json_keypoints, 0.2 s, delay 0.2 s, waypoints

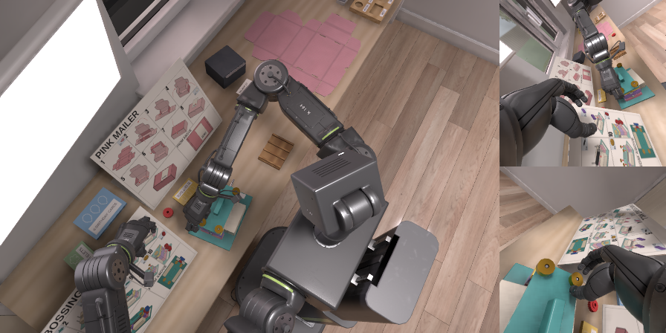R 368 85 116, 1 5 -100, 12 99 6, 31, tips 14 19 105, 20 63 105, 5 63 105, -8 34 55, -18 33 50. L 401 222 323, 0 0 -100, -38 92 0, 40, tips 12 -13 104, 20 -66 105, 6 -66 105, -8 -34 55, -18 -33 50. Base. Camera 123 236 1178, 19 -34 -92, -85 -53 2
{"right": {"points": [366.6, 78.3, 235.8, 364.8, 59.5, 114.6, 370.9, 110.2, 117.4], "thumb": [14.1, 19.3, 104.7], "index": [19.7, 63.1, 104.9], "middle": [5.2, 62.8, 105.4], "ring": [-8.4, 33.7, 55.3], "little": [-18.3, 33.0, 49.9]}, "left": {"points": [401.4, 222.2, 443.0, 390.1, 249.4, 322.9, 412.9, 193.9, 323.1], "thumb": [12.4, -13.2, 104.2], "index": [20.3, -65.8, 105.2], "middle": [5.5, -65.8, 105.1], "ring": [-8.2, -33.9, 55.3], "little": [-17.8, -32.7, 50.1]}, "base": [0.0, 0.0, 0.000]}

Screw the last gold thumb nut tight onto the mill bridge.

{"right": {"points": [365.1, 77.6, 247.3, 365.9, 59.6, 126.1, 364.5, 108.7, 128.8], "thumb": [13.1, 20.3, 104.7], "index": [20.0, 63.4, 104.4], "middle": [5.2, 62.9, 105.4], "ring": [-8.4, 33.7, 55.4], "little": [-18.2, 33.4, 49.3]}, "left": {"points": [401.0, 222.4, 443.3, 389.8, 249.4, 323.2, 412.6, 194.2, 323.5], "thumb": [12.8, -12.5, 104.2], "index": [20.3, -65.9, 105.2], "middle": [5.5, -65.9, 105.1], "ring": [-8.2, -34.0, 55.1], "little": [-17.6, -32.7, 50.3]}, "base": [-0.2, -0.8, 0.000]}
